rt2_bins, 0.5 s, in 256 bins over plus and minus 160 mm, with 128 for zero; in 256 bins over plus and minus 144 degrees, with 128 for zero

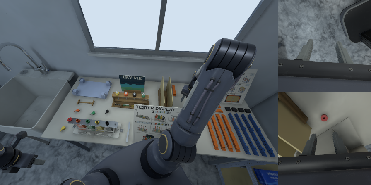R 272 -497 164, -7 12 -99, -88 -48 0, 37. L 298 401 183, 0 0 -100, -50 -86 0, 52. Base. Head -25 52. Camera 40 -32 799, 56 -26 -79, -42 -91 0

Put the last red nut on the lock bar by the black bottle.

0 128 128 60 128 128 121 169 128 128 128 128 128 128 133 128 128 128 128 128
